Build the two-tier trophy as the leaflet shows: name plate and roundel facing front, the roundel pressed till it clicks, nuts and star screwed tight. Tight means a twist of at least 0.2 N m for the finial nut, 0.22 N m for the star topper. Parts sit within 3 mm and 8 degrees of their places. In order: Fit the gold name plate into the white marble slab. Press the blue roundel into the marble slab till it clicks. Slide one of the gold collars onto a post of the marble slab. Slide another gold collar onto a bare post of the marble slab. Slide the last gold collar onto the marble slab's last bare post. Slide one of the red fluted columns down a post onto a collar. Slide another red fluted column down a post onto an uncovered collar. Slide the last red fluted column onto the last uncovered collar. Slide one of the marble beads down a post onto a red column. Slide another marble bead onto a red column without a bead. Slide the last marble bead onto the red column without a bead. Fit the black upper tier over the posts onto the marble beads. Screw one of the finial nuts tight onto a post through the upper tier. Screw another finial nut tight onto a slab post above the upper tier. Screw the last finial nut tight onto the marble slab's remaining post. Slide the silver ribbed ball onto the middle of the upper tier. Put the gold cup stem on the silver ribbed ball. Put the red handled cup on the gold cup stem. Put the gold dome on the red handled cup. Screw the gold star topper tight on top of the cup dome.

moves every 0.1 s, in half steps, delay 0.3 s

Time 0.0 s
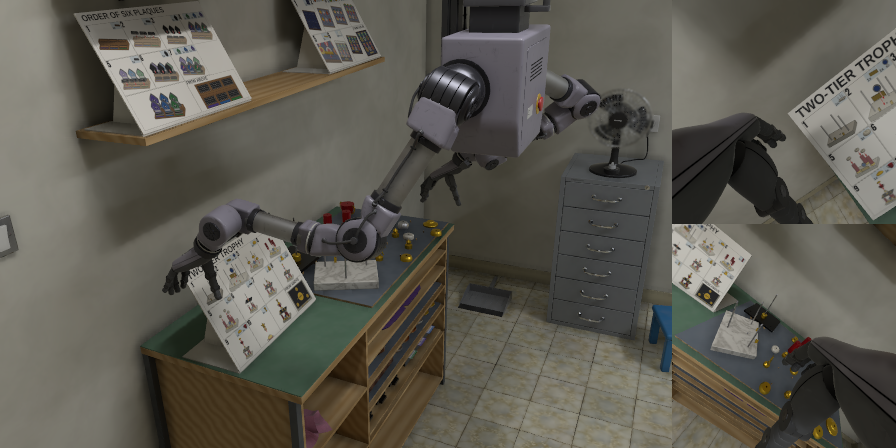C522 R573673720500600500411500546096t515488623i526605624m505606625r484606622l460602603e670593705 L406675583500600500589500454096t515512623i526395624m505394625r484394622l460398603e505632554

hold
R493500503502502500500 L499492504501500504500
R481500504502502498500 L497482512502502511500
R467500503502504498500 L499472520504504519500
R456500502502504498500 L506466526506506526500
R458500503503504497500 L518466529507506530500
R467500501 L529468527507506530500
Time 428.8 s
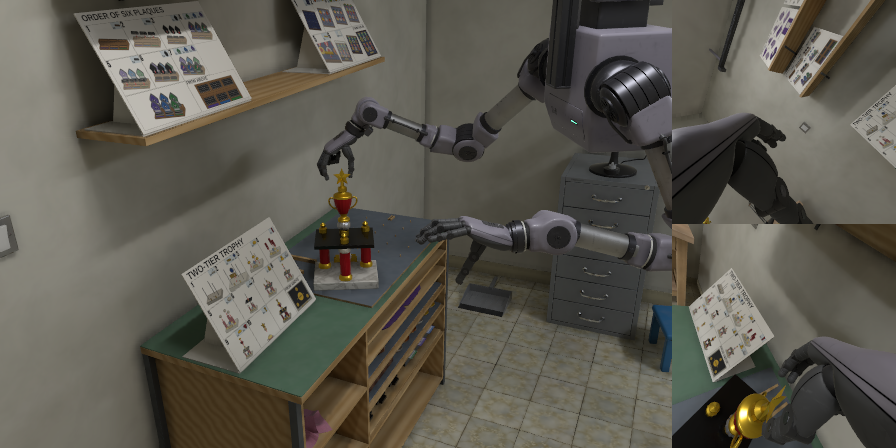C522 R491647714501600500400501490058t515510625i524582626m505582625r489540566l473537559e590622701 L545633531425565493566574482096t515512623i526395624m505394625r484394622l460398603e675636534

R476500480
R472500487500504500500t501503500
R470500495500504500500
R470500503500506500500
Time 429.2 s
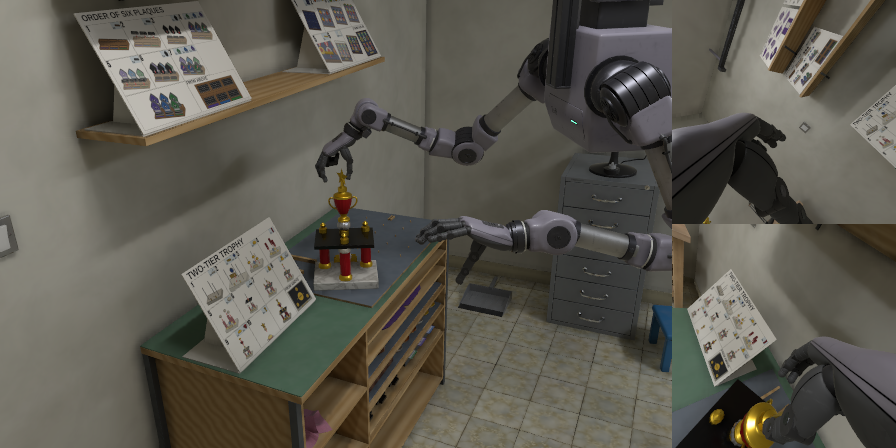C522 R489647710501600499400501493057t515510624i524582626m505582625r489540566l473537559e588623697 L545633531425565493566573482096t515512623i526395624m505394625r484394622l460398603e675636534

R473498510500506500500t501504500
R476498517t500504500
R480498524500504500500t499504500
R487498530502506500500
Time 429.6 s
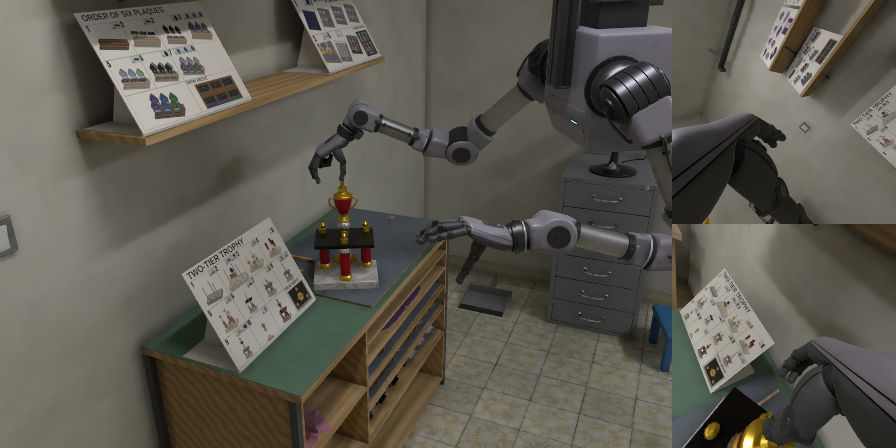C522 R484647709501600499400501496057t516510624i524582626m505582625r489540566l473537559e583621693 L545633531425565493566573482096t515512623i526395624m505394625r484394622l460398603e675636534

R493500531t498504501
R501500531500504500500
R510500529500504500500t497501500
R517502526500504500500
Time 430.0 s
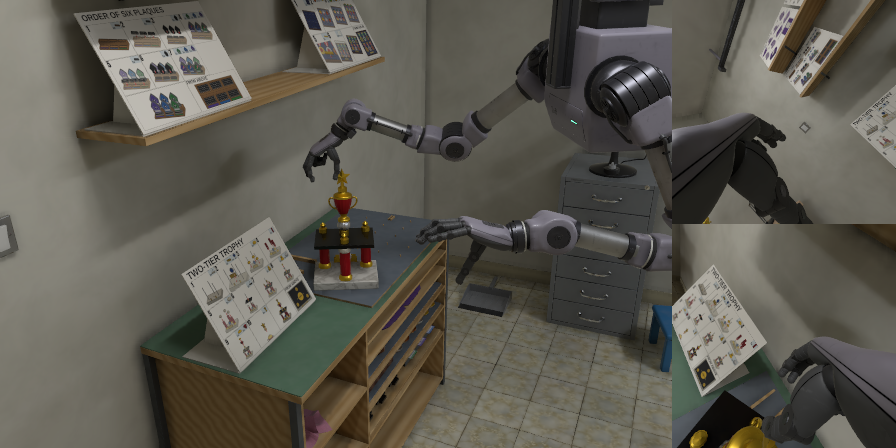C522 R480647713501600499400501500055t517512624i524582626m505582625r489540566l473537559e579618693 L545633531425565493565574482096t515512623i526395624m505394625r484394622l460398603e675636534

R522502521500504500500t497498500
R525502516500504500500t497497500
R529502509500504500500t498496500
R529502500500504500500t498495500
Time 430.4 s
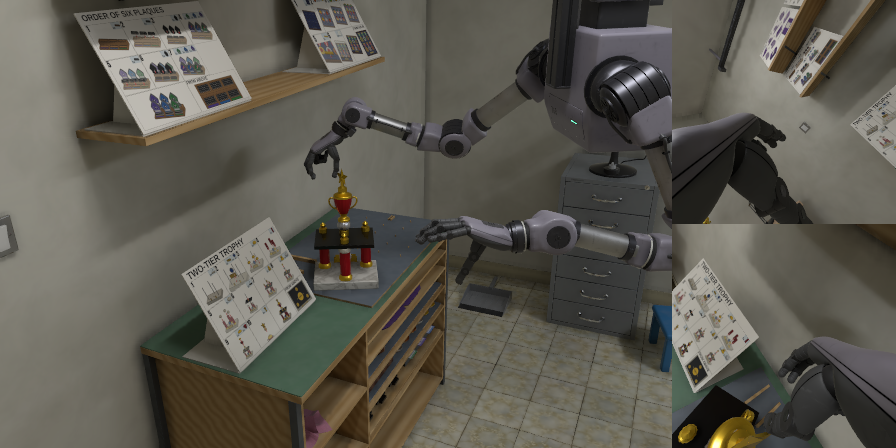C522 R481647719501600499400501503051t516516625i524582626m505582625r489540566l473537559e580617696 L545633531425565493565574482096t515512623i526395624m505394625r484394622l460398603e675636534

R528502492500504500500t499494500
R525502487500504500500t500494500
R522500483500504500500t501494500
R516500477500504500500
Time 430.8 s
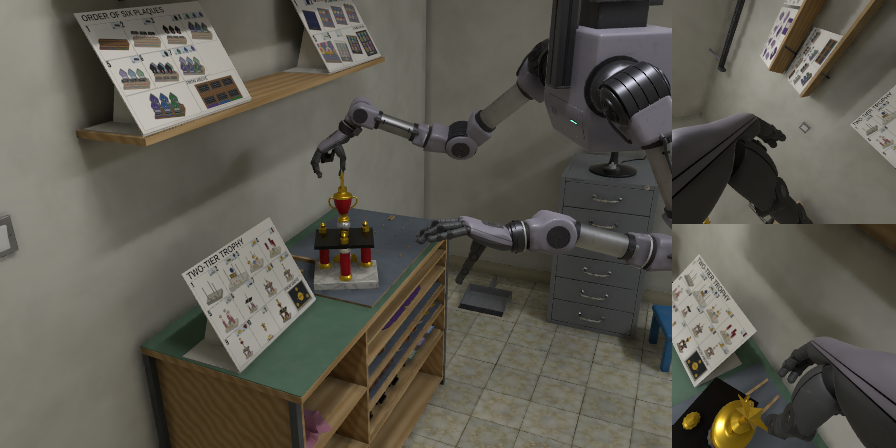C522 R487647720501600499400501506052t514515625i524582626m505582625r489540566l473537559e587620700 L545633531425565493565574482096t515512623i526395624m505394625r484394622l460398603e675636534

R506502473498506500500
R500502471t502497500
R492500472500504500500
R487500476500504500500t503499499
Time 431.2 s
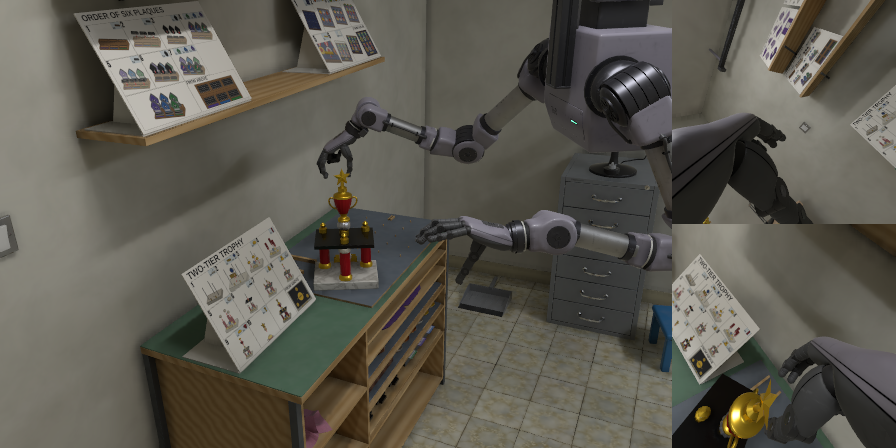C522 R491647718500600500400501509056t513511625i524582626m505582625r489540566l473537559e590623700 L545633531425565493566573482096t515512623i526395624m505394625r484394622l460398603e675636534

R480500479500506500500
R475500486t503501500
R471500491500504500500t503503500
R469498499500504500500
